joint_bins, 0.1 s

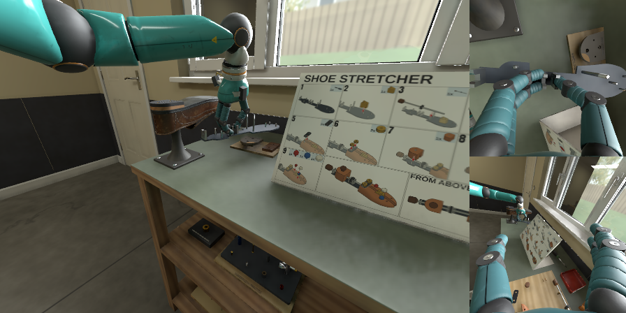R joints 42 60 34 84 -58 90 -151, 478 -389 449, 42 90 -7, 86 -38 34, 126, tips 0 -75 146, 12 74 147, -12 74 147. L joints 66 62 -41 83 -123 91 18, 593 397 118, 23 23 -94, 96 -21 19, 17, tips 0 19 145, 12 -14 146, -12 -16 145. Torso joints 458. Base. Head 39 24. Camera 179 57 258, 71 57 -40, 62 -78 0

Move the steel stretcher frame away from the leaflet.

128 128 128 129 128 128 128 255 128 128 128 128 128 128 128 128 128 130 126 127 125 128 127 124 5 128 128 128 128 128 128 128 128 128 128 128 123 131 128 128
